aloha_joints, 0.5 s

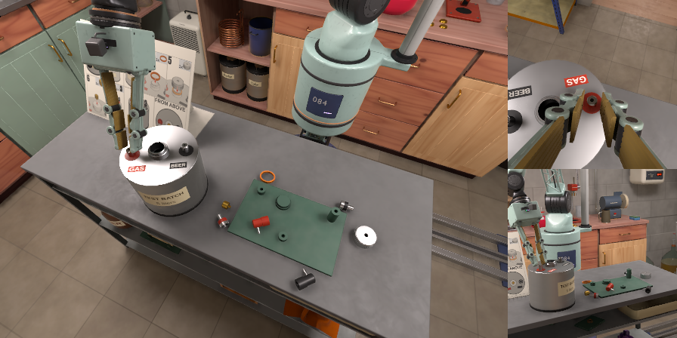R joints 39 32 117 67 25 71, 712 -380 214, 49 10 -86, 17 -99 -1, 27. Torso joints 153. Camera 960 50 671, -53 -22 -82, -40 92 1
[0.676, 0.558, 2.051, 1.174, 0.428, 1.233, 0.15, 0.153]

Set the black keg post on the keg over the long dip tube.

[0.631, 0.430, 2.150, 1.202, 0.351, 1.193, 0.15, 0.153]
